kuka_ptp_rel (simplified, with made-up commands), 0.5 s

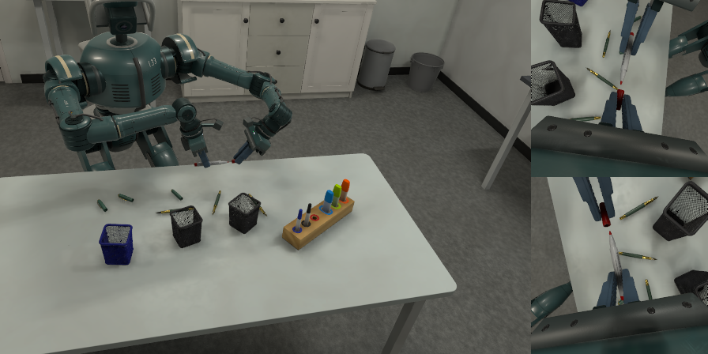R joints 91 14 -85 93 -93 77 13, 459 65 144, 14 29 -95, 92 -39 2, 12. L joints 75 42 -65 77 113 -94 104, 500 167 145, -24 -57 -79, -92 38 1, 11. Torso joints 252. Base. Camera 1462 -578 1045, -58 53 -62, 62 78 9

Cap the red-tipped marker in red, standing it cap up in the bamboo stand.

R: PTP_REL {A1 -0.19, A2 -3.04, A3 -0.04, A4 -3.92, A5 -0.01, A6 -0.36, A7 -1.20}
R: GRIP(2.1)
L: PTP_REL {A1 -0.44, A2 -0.74, A3 0.16, A4 2.25, A5 -0.05, A6 1.38, A7 1.99}
L: GRIP(1.0)
